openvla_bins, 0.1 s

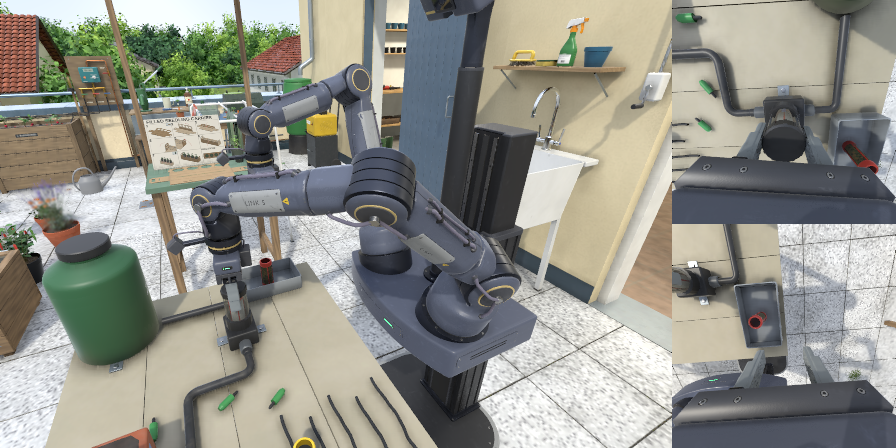R -190 -42 899, 1 89 45, -42 -40 81, 54. L -215 153 712, 2 90 44, -29 -42 86, 51. Base. Camera 1386, -1 -89 -45

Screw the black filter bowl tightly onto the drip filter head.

128 128 128 128 128 128 124 128 128 128 127 128 128 185 128 128 128
